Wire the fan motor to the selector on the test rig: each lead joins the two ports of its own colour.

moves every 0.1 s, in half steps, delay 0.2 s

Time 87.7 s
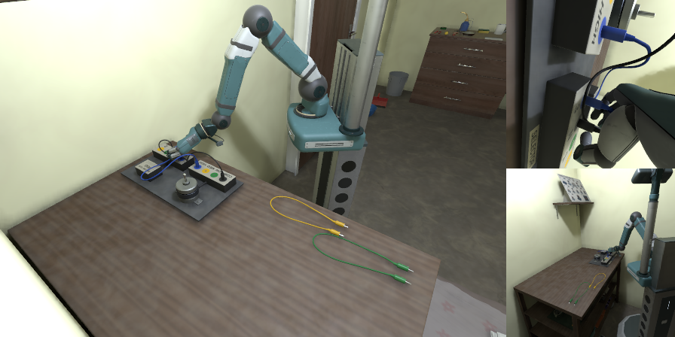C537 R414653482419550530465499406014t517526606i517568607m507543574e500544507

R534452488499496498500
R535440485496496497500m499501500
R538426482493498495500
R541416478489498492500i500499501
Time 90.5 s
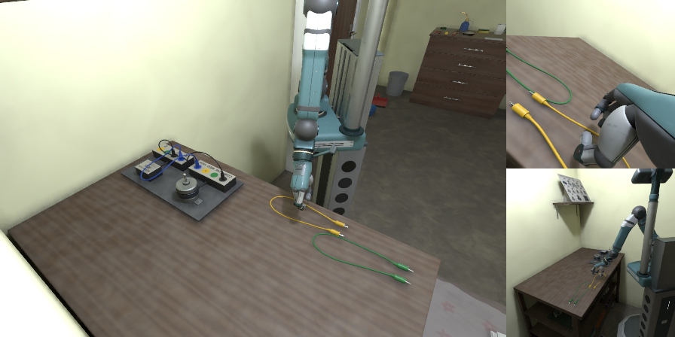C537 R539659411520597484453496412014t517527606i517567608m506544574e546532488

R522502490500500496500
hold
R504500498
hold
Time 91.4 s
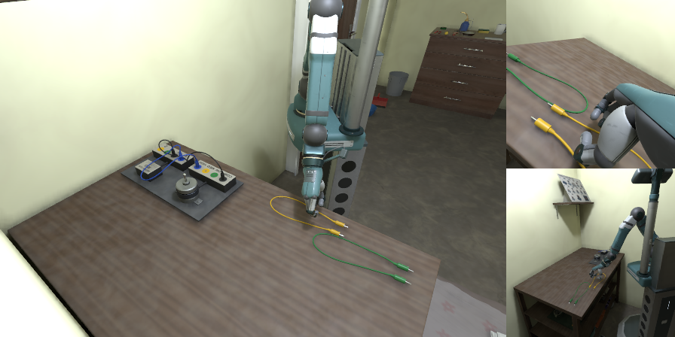C537 R547660407527595484451499413014t517527606i517567608m506544574e549534484

R560524486475508476500
R553526490481506478500
R535528494487504486500
R516530497
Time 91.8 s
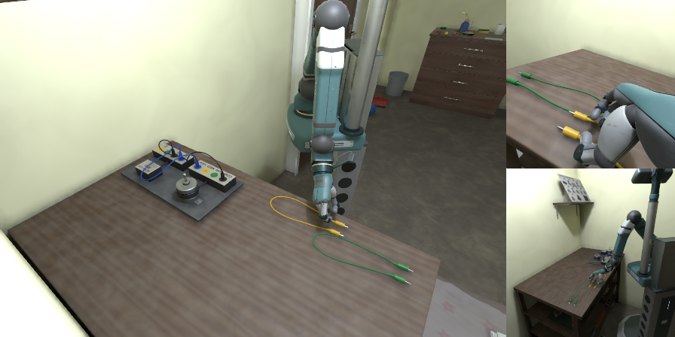C537 R558664404538586467445493417014t517527606i517567608m506544574e552540475

R506526499
R502518499499500498500
R500508500
R500504500500500500500
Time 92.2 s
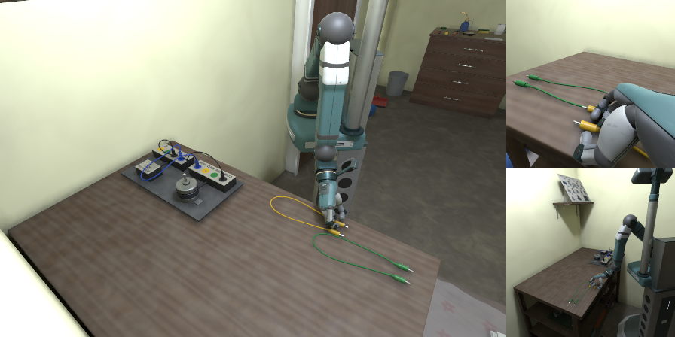C537 R563670402543582462444491418014t517527606i517567608m506544574e554546468

hold
Rm501500500
hold
Rt499499501
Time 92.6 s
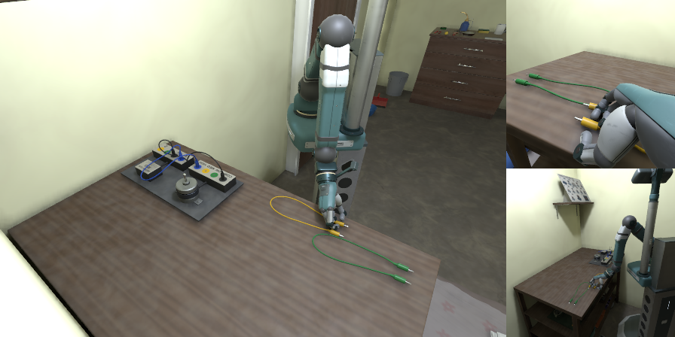C537 R563671402543581461443491418013t518527606i517567608m506544574e554547467

Rm500499500
Rt499502501i500497500
R497502499504502498500t500504501i501495500
R497504499505504497500
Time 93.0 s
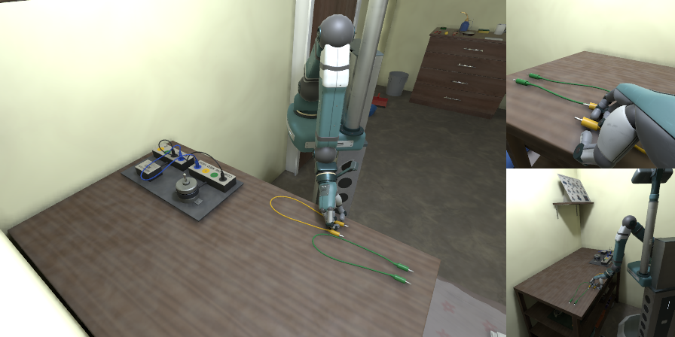C537 R564671402543581462443491418013t518527606i517567608m507544574e554546467

R496504497506504495500t500504500i501495500m500501500
R497504499508506494500i500495500
R497504499508506494500i499500500
R497502499509504496500t499498500i500499500
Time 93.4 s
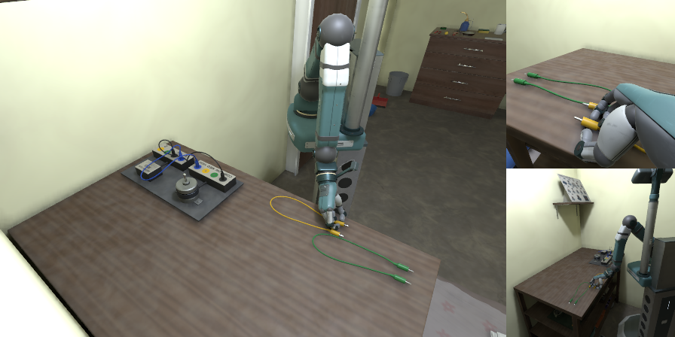C537 R563671402544582463442495419007t518531606i518562608m506543574e554546468

R497502499505502497500t499501499i500498499m500500499
Rt500504498i501494498m500500497
R500502500t500506497i501493497
Rt501506498m500500497
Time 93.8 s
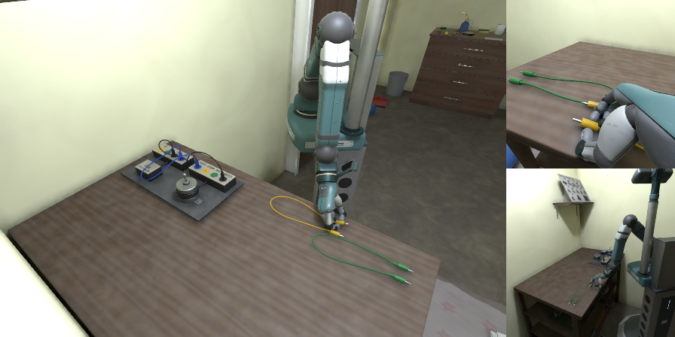C537 R563671402546582466439501421005t518531606i518559607m507544574e554545469

Rt500504499i500496499m500500497
Rt500501500i500498500m500500497
Rt500502500m500500497
Rt500502499i500497499m500500497
